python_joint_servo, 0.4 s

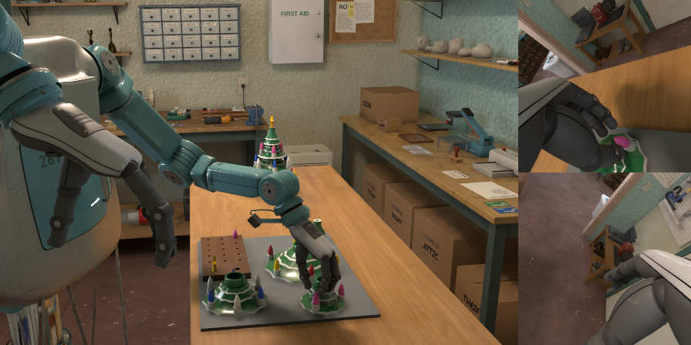R joints 48 67 -17 119 68 -96 33, 429 -371 413, 0 0 -100, 100 0 0, 96, tips 15 -12 123, 21 106 124, 4 106 125. L joints 26 31 -31 84 38 -55 0, 517 237 70, 0 1 -100, -92 39 0, 20, tips 15 -29 125, 24 -64 125, 7 -65 125. Torso joints 509. Base. Camera 707 -797 619, -28 92 -28, 96 28 -2
right.servo_j([0.840, 1.173, -0.288, 2.076, 1.180, -1.673, 0.576])
right.gripper.move(0.096)
right.move_thumb(0.015, -0.012, 0.123)
right.move_index(0.021, 0.106, 0.124)
right.move_middle(0.004, 0.106, 0.125)
left.servo_j([0.454, 0.534, -0.539, 1.460, 0.657, -0.961, -0.008])
left.gripper.move(0.020)
left.move_thumb(0.015, -0.029, 0.125)
left.move_index(0.024, -0.064, 0.125)
left.move_middle(0.007, -0.065, 0.125)
torso.move(0.509)
base.move(0.000, 0.000, 0.000)

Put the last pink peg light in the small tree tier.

left.servo_j([0.212, 0.632, -0.360, 1.811, 0.386, -1.149, 0.460])
left.move_thumb(0.015, -0.030, 0.125)
